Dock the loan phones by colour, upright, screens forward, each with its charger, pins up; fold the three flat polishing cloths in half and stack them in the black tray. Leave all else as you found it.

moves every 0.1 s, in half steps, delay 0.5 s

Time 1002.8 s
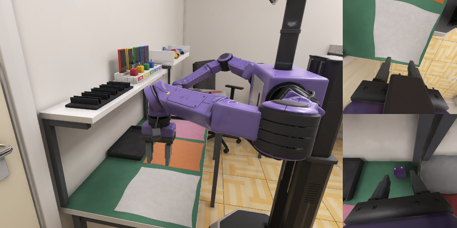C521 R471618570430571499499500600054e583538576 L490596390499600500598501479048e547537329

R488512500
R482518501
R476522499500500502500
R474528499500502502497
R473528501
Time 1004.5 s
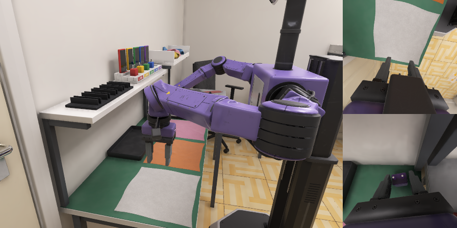C521 R463626570429571500500500600048e573543571 L490596390499600500598501479048e547537329

R500500500
hold
hold
R500496500
R502490500
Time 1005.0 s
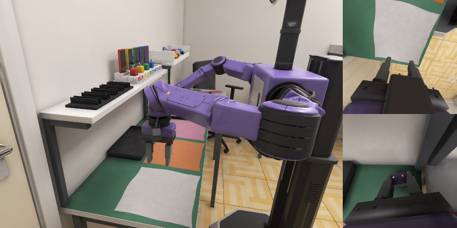C521 R463626570429571500500500600036e573543571 L490596390499600500598501479048e547537329

R502480500
R504472499
R507462497
R515458495
R530452493
R549452489
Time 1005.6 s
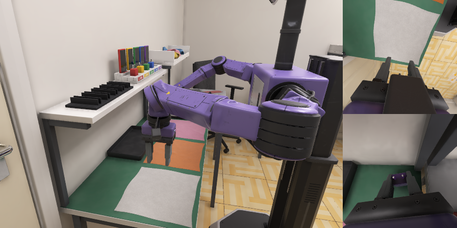C521 R463625570429571500500500600035e574542571 L490596391499600500598501479048e547537329

R572452483
R590452478
R604452477498502500500
R608452476
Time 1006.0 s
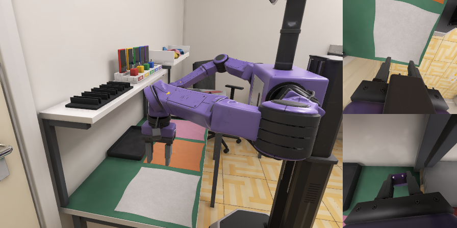C521 R465619570429571500500500600035e576540572 L490596390499600500598501479048e547537329

R611452474
R607450471500502500500
R595442473
R580432476500504498500
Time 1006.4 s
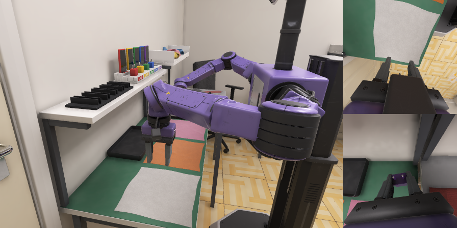C521 R477611568429570501500499600035e588536577 L490596390499600500598501479048e547537329

R554416484500504498500
R532404490500506498500
R513390496500508500500
R500382498500508500500
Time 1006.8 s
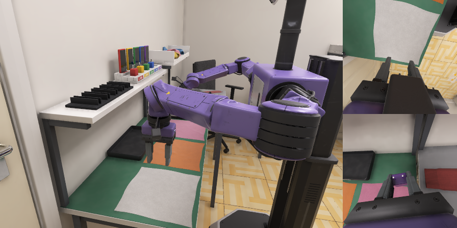C521 R495602564429570501502500600035e611543582 L490596391499600500598501479048e547537329

R492376499500508500500
R490374498500508500500
R490374500500510500500
R490374500500510500500
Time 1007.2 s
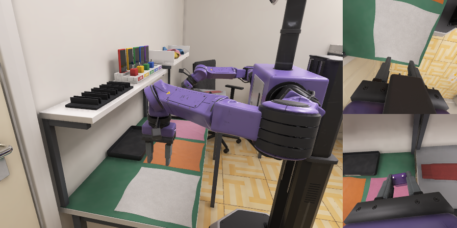C521 R504588561429570503504500600035e624556581 L490596390499600500598501479048e547537329

R490374500500510500500
R486376499500508500500
R478384500500508500500
R465396504500508500500
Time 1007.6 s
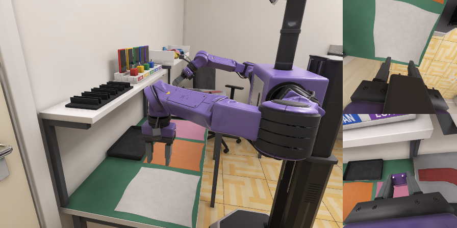C521 R503568561429570507509500600035e620550582 L490596390499600500598501479048e547537329

R444412508500508500500e445422479
R424430512e436426474
R414452514500504502500
R412470516500504502500
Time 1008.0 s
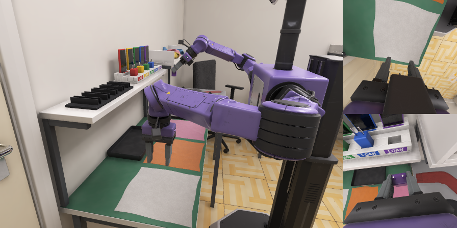C521 R501548561430571510515500599035e615538581 L490596391499600500598501479048e547537329

R424486514
R439498513
R453508510502502502500
R464516509
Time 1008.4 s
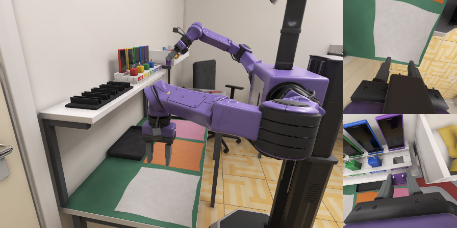C521 R492533563431571513519500598035e607525578 L490596390499600500598501479048e547537329

R472518507
R478518506
R485512505
R489508502
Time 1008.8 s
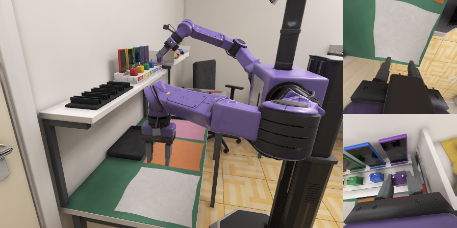C521 R479531565431571514520500598035e596517573 L490596390499600500598501479048e547537329

R494504501
hold
hold
hold
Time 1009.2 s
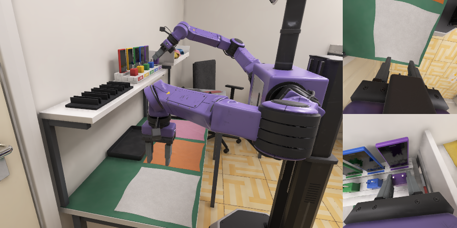C521 R474534566431570515521500598035e592517572 L490596390499600500598501479048e547537329

hold
R502502500
hold
R500504500
R500506500
R500508500
R500512500
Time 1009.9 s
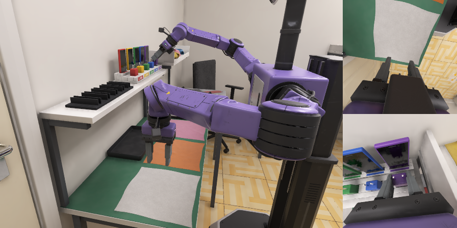C521 R473534566430570515521500598035e591517572 L490596390499600500598501479048e547537329

R500512500
R500516500
R500516500
R500518500
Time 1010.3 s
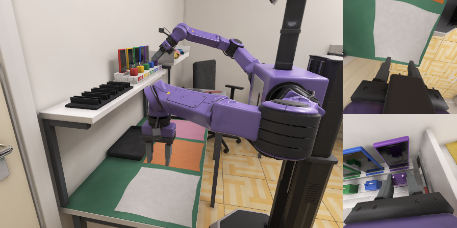C521 R473535566430570515521500598035e591517572 L490596390499600500598501479048e547537329

R500516500
R500514500
R502510500
hold
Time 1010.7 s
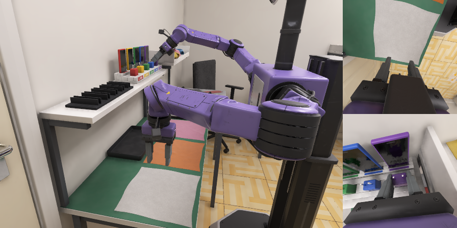C521 R473537566430570515521500598035e592518572 L490596391499600500598501479048e547537329

hold
hold
R500500500500500500513
hold
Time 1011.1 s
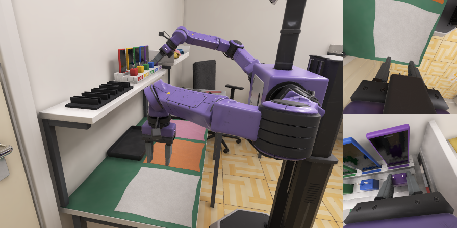C521 R473540566430570515521500598035e592519573 L490596391499600500598501479048e547537329

hold
hold
hold
hold
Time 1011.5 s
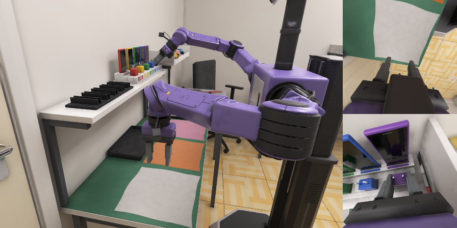C521 R473541566430570515521500598035e592519573 L490596390499600500598501479048e547537329

R504494499
R509490498
R519480495
R528474493
R537470489498502500500
R544472484496504497500
R552486473495512495500
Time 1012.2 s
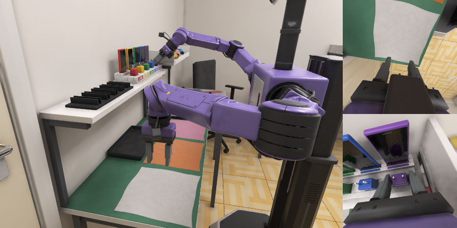C521 R473541566431570515521500598048e592519573 L490596390499600500598501479048e547537329

R558504462491518492500
R562528451487526492500
R566544441483530491500
R567556435482534488500
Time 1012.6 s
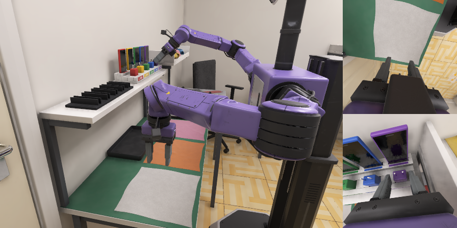C521 R477537565430570515521500598048e595519574 L490596390499600500598501479048e547537329

R567560435482536486500
R561564436482536486500
R553566437482536486500
R542568441482538486500
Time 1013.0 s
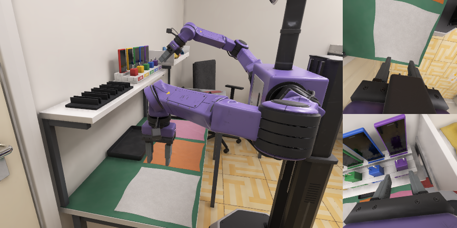C521 R486536560434573518530504595048e600519575 L490596390499600500598501479048e547537329

R531568445482538486500
R522570449482538486500
R516570450480536488500
R514570450480536488500 L501502504
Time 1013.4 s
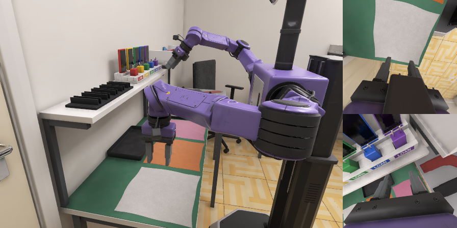C521 R497546549442579522548511587048e602519575 L490596390499600500598501479048e547537329

R514570450480536488500 L502504511
R511570451482536488500 L506510523
R511570451482536488500 L507514538
R512570449482536488500 L512522555
